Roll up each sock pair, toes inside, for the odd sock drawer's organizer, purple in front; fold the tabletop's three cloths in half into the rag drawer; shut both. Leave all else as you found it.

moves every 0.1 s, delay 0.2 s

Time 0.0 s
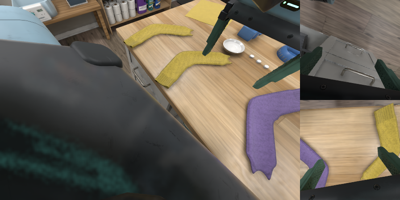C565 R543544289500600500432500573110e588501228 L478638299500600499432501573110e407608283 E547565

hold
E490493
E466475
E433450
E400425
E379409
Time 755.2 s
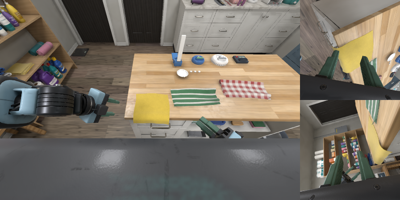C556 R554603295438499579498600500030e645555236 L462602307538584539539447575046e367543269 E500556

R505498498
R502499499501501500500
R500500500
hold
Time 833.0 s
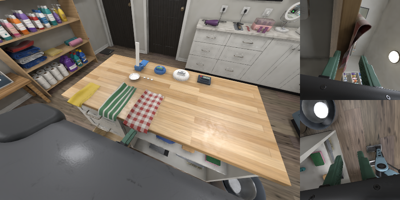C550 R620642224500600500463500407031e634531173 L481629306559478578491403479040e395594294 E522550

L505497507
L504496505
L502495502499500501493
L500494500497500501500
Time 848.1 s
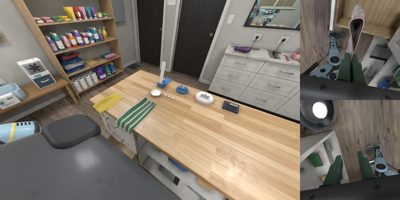C542 R614645193499600499443499418031e618532143 L410661301521597484557501582003e361551273 E535542

R500522499e505514511 L500522499e508505523
R501524500e504518508 L500524500e510507526
R501524500e504520507 L500525501e510510524
R500521501e503517507 L500522500e507512516
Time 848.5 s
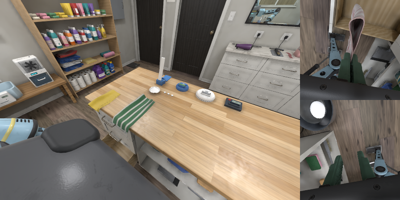C542 R612645190499600499443499418031e617528143 L408661298521597484557501582003e361544278 E535542

R500518501e503514507 L500519501e505513510
R500518500e503514506 L500517500e505513509
R500517500e502514505 L500517500e505512510
R500517500e502514505 L500517500e505513509
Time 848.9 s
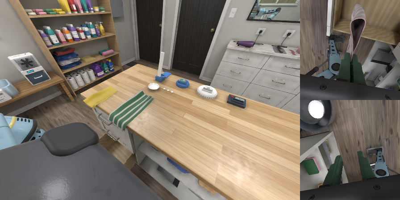C542 R610645187499600499443499418031e617527143 L405661295521597484557501582003e363539283 E535542

R500517500e502515505 L500517501e504514508
R500516500e502514504 L500516501e504513507
R500517500e502515504 L500517500e505513508
R500518500e502516505 L500518500e505514508
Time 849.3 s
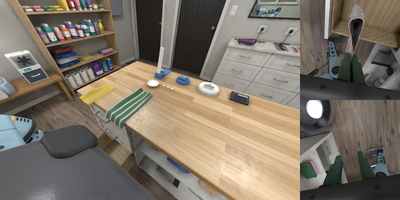C542 R608644185499600499443499418031e616525143 L404660293521597484557501582003e363537285 E535542

R500519500e502516505 L500519500e504516507
R501521500e502518505 L500521500e505517508
R501522500e503519505 L500521501e505518509
R500519501e502517505 L500519501e504516507
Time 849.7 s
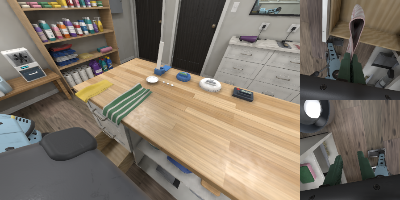C542 R607644183499600499443499418031e616523143 L403660291521597484557501582003e364534286 E535542

R500520501e502519504 L500521501e505518509
R500521500e503519505 L500521499e505518509
R500518500e502515505 L501518500e504515506
R501519500e502517505 L500519501e505517507
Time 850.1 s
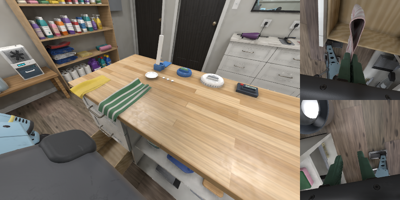C542 R606644181499600499443499418031e616523143 L401660289521596484557501582003e365534289 E535542

R500522500e503519506 L500522500e505519508
R500523500e503520506 L500523500e506520509
R500522501e503520506 L500522500e506520509
R500521501e503519507 L500521500e506519509
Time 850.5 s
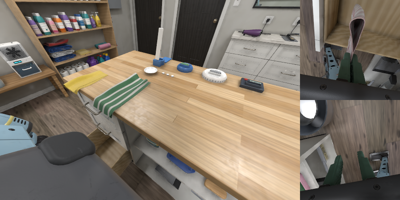C542 R604643179499600499443499418031e615521143 L400659287521596484557501582003e366532290 E535542

R500521500e503518507 L500521501e506519509
R500521500500500499500e503518507 L500522501e506519509
R500521500e503518508 L500522500e507519510
R500519500e503515510 L500519500e508516510
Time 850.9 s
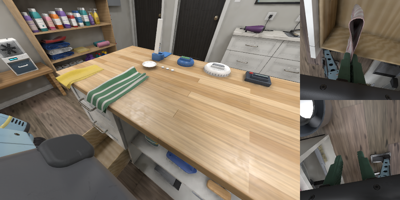C542 R602642177499600499443499418031e615518143 L398658285521596484557501582003e366529290 E535542

R501515500e502510511 L500515501501500500500e508513509
R501511500e501507508 L500511501e506509508
R500507501501500500500e501505505 L501507500e505506507
Re501502503 Le503502505
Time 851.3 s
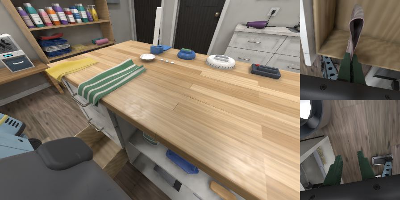C542 R600638173500600499443499418031e613514145 L396655281521597485557500582003e368526292 E535542

hold
hold
hold
hold
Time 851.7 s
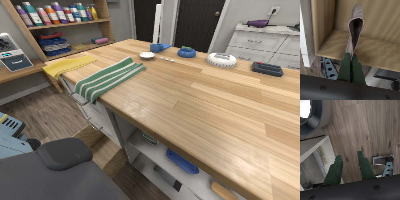C542 R600638173500600500443500418031e614513145 L396654281521597485557500582003e368526293 E535542

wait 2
R500500500
hold
E502501
E516508
E539521
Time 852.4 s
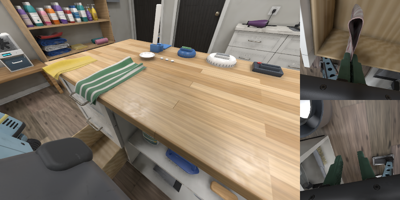C542 R600638173500600500443500418031e613513145 L396655281521597485557500582003e369526293 E535542

E558531
E558531
hold
L500500500
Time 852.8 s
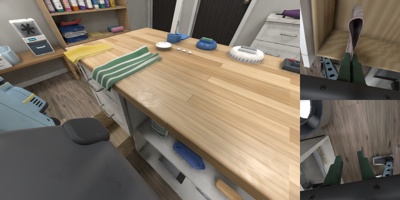C547 R590636159500600500430500428031e599511129 L406653299519597482569500572003e381524315 E544547

hold
hold
hold
hold
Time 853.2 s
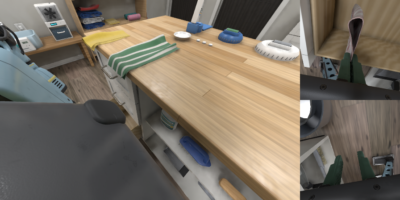C550 R582635151500600500424500435031e588510121 L413652308517597480576500565003e389523327 E550550

hold
L498501498
L495502496
L492503494
L489504492499501501500
L488505490
L487506488499500501500
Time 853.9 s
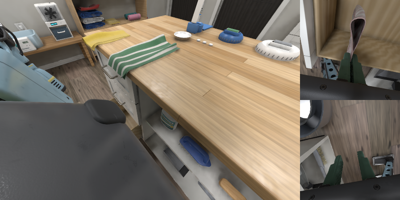C550 R582635151500600500424500435031e588510121 L411652307517597480576500565003e388523326 E550550

L487506489
L486505489499500501500
L487505490
L489506491499500502500
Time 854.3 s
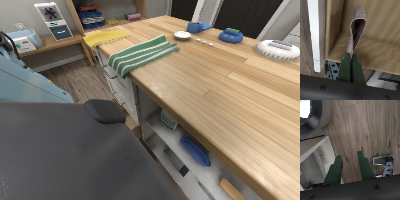C550 R582635151500600500424500435031e588510121 L405655302515597479576502564003e385526323 E550550

L494506495499500502500
L498506499498500502500
L502507504498500503500
L506508505498500503500
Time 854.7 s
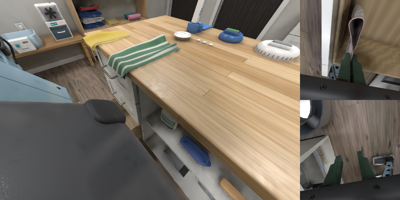C550 R582635151500600500424500435031e588510121 L401657299513596477576505564003e385529323 E550550

L508508506498500503500
L508509506498500503500
L509510507498500502500
L510510507498500501500
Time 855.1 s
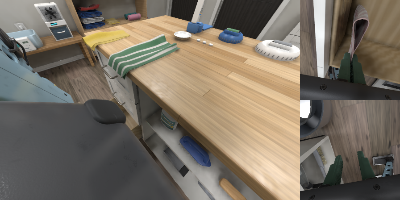C550 R582635151500600500424500435031e588510121 L404661301509596474576510564003e389533327 E550550

L510511509499500501500
L511513510499500501500
L511514510
L511514509
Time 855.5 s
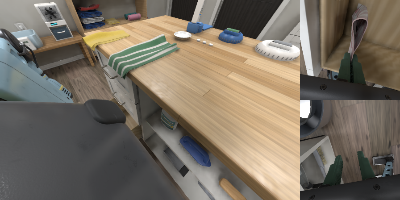C550 R582635151500600500424500435031e588510121 L408666304507596472576513564003e390538329 E550550

L511513509500500501500
L511513510
L511514510499500501500
L511514510
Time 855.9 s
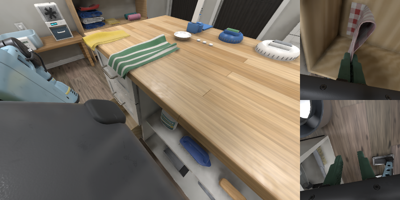C550 R582635151500600500424500435031e588510121 L413672308506596472576514564003e392545330 E550550

L511514510
L511514509500500501500
L511513509
L510512510500500501500
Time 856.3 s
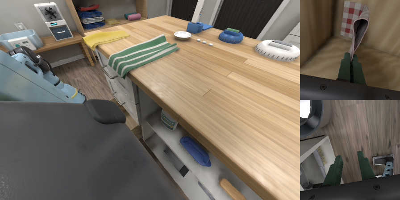C550 R582635151500600500424500435031e588510121 L417678312506595471576515564003e394552330 E550550

L506508506
hold
hold
hold
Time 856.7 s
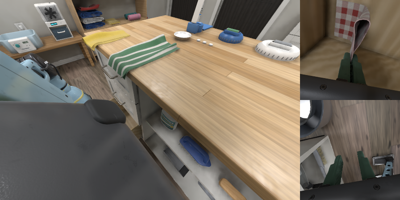C550 R582635151500600500424500435031e588510121 L421682315505595470575516564003e395556330 E550550

L504506504499500500500
L509512508
L512514509
L511514510
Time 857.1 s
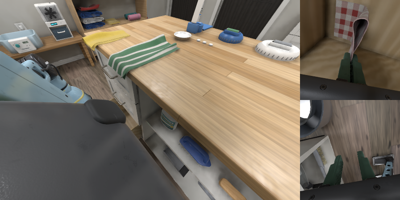C550 R582635151500600500424500435031e588510121 L421683316505595470575516564003e396557331 E550550

L511514510
L511514510501500500500
L511514510502500499500
L512514510
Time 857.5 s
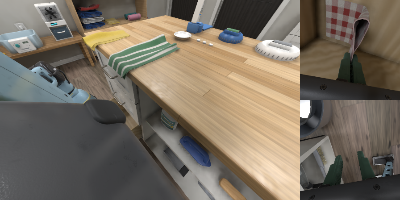C550 R582635151500600500424500435031e588510121 L427690321505595470575516564003e400566330 E550550

L512514509501500498500
L511514509501500498500
L510514509502500499500
L511515510502500499500
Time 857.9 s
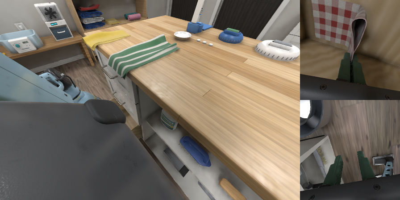C550 R582635151500600500424500435031e588510121 L432697325507596472576513564003e404572329 E550550

L511514510501500498500
L511514509501500498500
L511514509502500499500
L512515510502500499500
